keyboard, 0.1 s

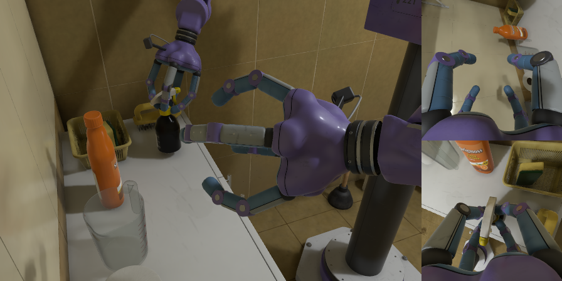R -137 517 900, -31 82 -47, 7 52 85, 26, tips 0 -21 178, 23 0 178, 0 25 178, -23 0 178. L 5 300 419, -81 30 50, 57 59 58, 100, tips 0 60 179, 59 0 179, 0 -60 179, -60 0 179. Camera 674, -1 58 81, 100 2 0

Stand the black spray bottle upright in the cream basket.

R> a1 r4 w2 i1 q2 x15
